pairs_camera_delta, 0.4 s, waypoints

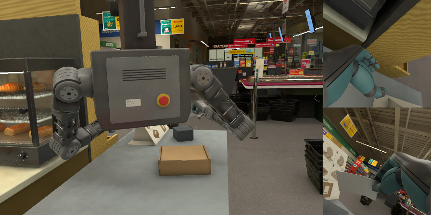R 212 22 1765, -28 40 87, -21 -91 35, 0, tips 15 41 124, 20 53 125, 4 51 125, -12 47 122. L -262 96 1590, 18 21 96, 86 -50 -5, 52, tips 15 -13 125, 21 -80 126, 3 -81 125, -13 -81 121. Base. Camera 1344, -4 -98 -17

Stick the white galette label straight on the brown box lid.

R: position x=-7 y=-2 z=-4 rotation rx=+0.6 ry=+18.1 rz=+3.1 thumb thumb_x=+0 thumb_y=+8 thumb_z=-3 index index_x=+0 index_y=-6 index_z=-3 middle middle_x=+0 middle_y=-4 middle_z=-2 ring ring_x=+0 ring_y=+0 ring_z=+0 | L: position x=+0 y=+0 z=+0 grip=+1 thumb thumb_x=+0 thumb_y=+1 thumb_z=+0 index index_x=+0 index_y=+0 index_z=+0 ring ring_x=+0 ring_y=+0 ring_z=+0 | base forward=+0 left=+0 turn_left=+0.0
